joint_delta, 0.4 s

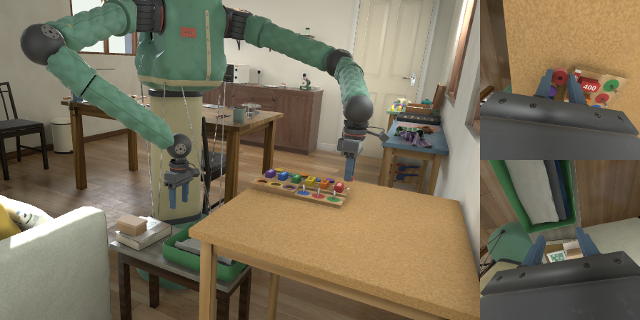R joints 72 45 -122 109 -123 54 45, 567 -224 641, 0 0 -100, 56 -83 0, 60. L joints 71 31 -89 69 77 -76 -106, 937 210 812, 0 0 -100, 57 -82 0, 29. Torso joints 757. Base. Camera 1693 -609 1151, -84 47 -28, 47 88 5

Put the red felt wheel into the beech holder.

L517476496495508487517495 B500500500
